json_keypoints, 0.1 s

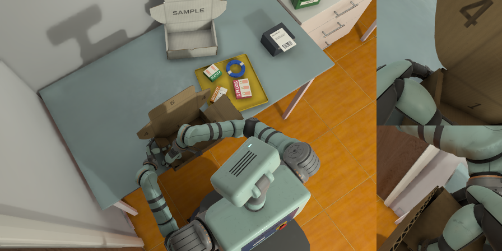R 398 119 817, -2 0 -100, -1 100 0, 42, tips 12 7 104, 18 62 105, 3 62 105. L 498 108 839, 18 -96 -20, -85 -25 46, 78, tips 13 6 103, 17 -79 106, 3 -89 105. Base. Camera 46 227 2256, 30 -17 -94, -55 -84 -2
{"right": {"points": [399.6, 119.3, 936.6, 398.0, 87.8, 816.7, 397.3, 150.0, 816.5], "thumb": [12.4, 7.4, 104.1], "index": [17.6, 62.0, 105.3], "middle": [3.3, 62.3, 105.0]}, "left": {"points": [476.4, 223.3, 862.6, 456.3, 95.3, 861.2, 539.6, 120.1, 816.0], "thumb": [12.6, 6.2, 103.0], "index": [17.5, -79.3, 105.9], "middle": [3.2, -89.3, 104.9]}, "base": [0.0, 0.0, 0.000]}

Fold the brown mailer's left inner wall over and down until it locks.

{"right": {"points": [399.8, 121.3, 928.1, 398.1, 92.5, 808.1, 397.4, 149.9, 808.1], "thumb": [12.6, 8.0, 104.2], "index": [17.6, 57.0, 105.3], "middle": [3.3, 58.8, 105.0]}, "left": {"points": [477.7, 223.8, 861.1, 457.8, 96.0, 859.1, 539.9, 120.3, 814.9], "thumb": [10.5, 5.2, 103.0], "index": [16.8, -77.2, 106.8], "middle": [2.7, -89.2, 105.3]}}
